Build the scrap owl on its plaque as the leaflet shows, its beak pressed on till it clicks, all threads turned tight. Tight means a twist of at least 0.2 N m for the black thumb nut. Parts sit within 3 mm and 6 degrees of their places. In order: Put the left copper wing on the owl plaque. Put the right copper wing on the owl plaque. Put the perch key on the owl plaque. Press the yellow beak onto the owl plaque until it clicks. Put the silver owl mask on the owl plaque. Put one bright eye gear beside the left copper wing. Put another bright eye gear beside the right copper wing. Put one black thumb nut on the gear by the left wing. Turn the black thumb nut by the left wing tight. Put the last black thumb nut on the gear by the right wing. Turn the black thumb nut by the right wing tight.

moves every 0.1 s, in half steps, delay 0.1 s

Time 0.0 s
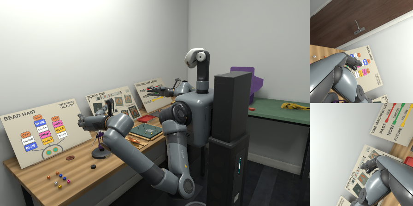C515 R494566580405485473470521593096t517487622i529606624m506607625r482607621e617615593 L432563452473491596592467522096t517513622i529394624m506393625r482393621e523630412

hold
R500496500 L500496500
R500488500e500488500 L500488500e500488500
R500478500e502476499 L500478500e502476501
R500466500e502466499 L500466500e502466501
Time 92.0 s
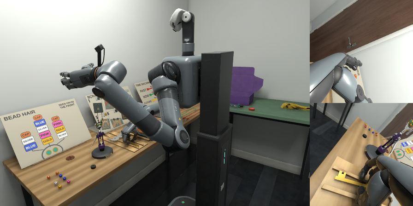C515 R459636520500600500422500437005t517531607i525562609m506544575r487540567e548585592 L424516448459491591587466536096t517513622i529394624m506393625r482393621e519584422

R500502500
R502502499
R502502499
R500504500
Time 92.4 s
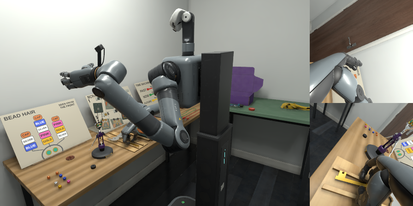C515 R460636520500600500422500437005t517531607i525561609m506544575r487540567e548585591 L424516448459491591587466536096t517513622i529394623m506393625r482393621e519584422

hold
R501504502i500501501
hold
R501506502
hold
R500500500500500500500i500502502
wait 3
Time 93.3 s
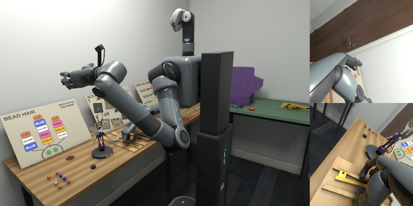C515 R459636520500600500422500437005t517531607i525561609m506544575r487540567e548586591 L424516448459491591587467536096t517513622i529394623m506393625r482393621e519584422

Ri500502502
hold
R501502502
R501504502497500503500
R501504504493502504500
R501506504495502504500
hold
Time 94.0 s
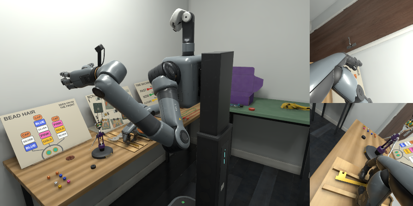C515 R460636520498600496422496438005t517531607i525562609m506544575r487540567e550586592 L424516448459491591587467536096t517513622i529394623m506393625r482393621e519584422

hold
R499508502i500502501
hold
R501506502
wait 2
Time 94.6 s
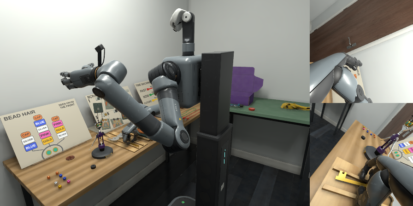C515 R459637520497600496422495438005t517531607i525561609m506544575r487540567e550586592 L424516448459491591587467536096t517513622i529394623m506393625r482393621e519584422

R501506502500500500500
R501506502498500501500t501502500i500499501
Rt500505500i499496500
R501508502
Ri500495500
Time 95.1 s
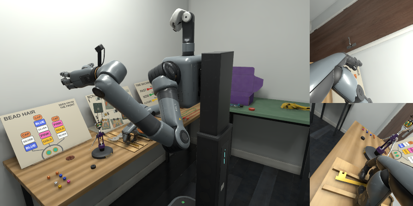C515 R459637520496600494422494438003t517533607i525561609m506544575r487540567e551586592 L424516448459491591587467536096t517513622i529394623m506393625r482393621e519584422

R501506504t500503500i499496500
hold
Rt500503500i499496501
Rt500501500
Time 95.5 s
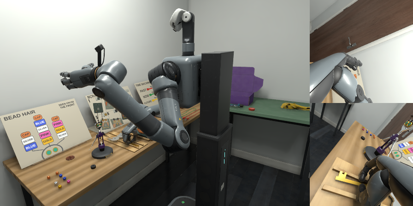C515 R459637520497600494422494438000t517537608i525555608m506544575r487540567e551586592 L424516447459491591587467536096t517513622i529394623m506393625r482393621e519584422

Rt501500499i500500501
Rt501504497i500498498m500500498r500500498
Rt502508495i500495496m500500497r500500497
Rt502509495i500494496
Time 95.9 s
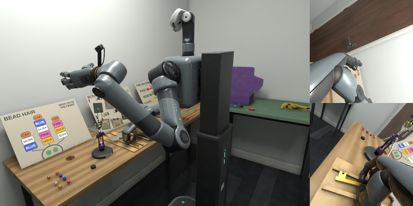C515 R459637520497600494422494438000t517536608i525554608m506544575r487540567e551586592 L424516447459491591587467536096t517513622i529394623m506393625r482393621e519584422

Rm500500497r500500497
Rt502509496m500500497r500500497
Rm500500497
Rm500500497r500500497
